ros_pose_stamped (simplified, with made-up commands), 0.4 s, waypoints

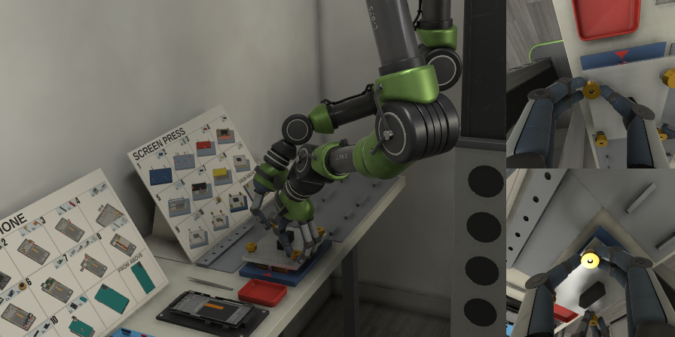R 392 -5 864, -1 0 -100, -69 -73 1, 20, tips 0 -21 145, 12 16 146, -12 16 146. L 276 118 864, 0 1 -100, 97 -25 0, 21, tips 0 22 147, 12 -16 146, -12 -17 147. Base. Camera -354 1346 1599, 47 -80 -36, -87 -48 -8
right_pose: {position: {x: 0.3921, y: -0.0054, z: 0.8637}, orientation: {x: 0.929, y: -0.369, z: -0.003, w: 0.002}}
right_gripper: {position: 0.0201}
right_thumb: {thumb_x: 0.0000, thumb_y: -0.0212, thumb_z: 0.1454}
right_index: {index_x: 0.0115, index_y: 0.0159, index_z: 0.1461}
right_middle: {middle_x: -0.0115, middle_y: 0.0162, middle_z: 0.1465}
left_pose: {position: {x: 0.2756, y: 0.1178, z: 0.8637}, orientation: {x: -0.791, y: -0.612, z: -0.001, w: 0.004}}
left_gripper: {position: 0.0211}
left_thumb: {thumb_x: 0.0000, thumb_y: 0.0217, thumb_z: 0.1465}
left_index: {index_x: 0.0115, index_y: -0.0165, index_z: 0.1461}
left_middle: {middle_x: -0.0115, middle_y: -0.0166, middle_z: 0.1467}
base: {forward: 0.0000, left: 0.0000, turn_left: 0.000}

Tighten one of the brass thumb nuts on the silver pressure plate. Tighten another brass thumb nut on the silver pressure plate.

right_pose: {position: {x: 0.3920, y: -0.0056, z: 0.8632}, orientation: {x: 1.000, y: -0.029, z: 0.001, w: 0.004}}
right_gripper: {position: 0.0261}
right_thumb: {thumb_x: 0.0000, thumb_y: -0.0241, thumb_z: 0.1442}
right_index: {index_x: 0.0115, index_y: 0.0182, index_z: 0.1451}
right_middle: {middle_x: -0.0115, middle_y: 0.0198, middle_z: 0.1456}
left_pose: {position: {x: 0.2756, y: 0.1174, z: 0.8636}, orientation: {x: -0.531, y: -0.848, z: 0.001, w: 0.001}}
left_gripper: {position: 0.0305}
left_thumb: {thumb_x: 0.0000, thumb_y: 0.0247, thumb_z: 0.1455}
left_index: {index_x: 0.0115, index_y: -0.0215, index_z: 0.1461}
left_middle: {middle_x: -0.0115, middle_y: -0.0226, middle_z: 0.1467}
base: {forward: 0.0002, left: 0.0002, turn_left: 0.000}
